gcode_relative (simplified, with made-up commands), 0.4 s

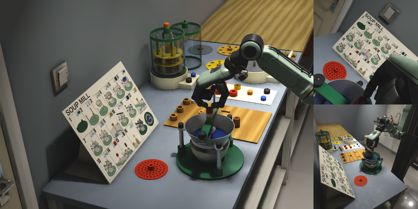R 546 134 218, 5 0 -100, 96 26 5, 2, tips 22 40 129, 25 68 131, 8 52 90, -13 49 80. Base. Camera -66 1457 1059, 46 -74 -49, -87 -50 -6

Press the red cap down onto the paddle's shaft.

G91 G1 X0.1 Y0.0 Z-3.1 A0.0 B0.0 C0.0 S0.0
M100 (thumb) 0.1 5.6 0.2
M100 (index) 0.6 -2.9 0.1
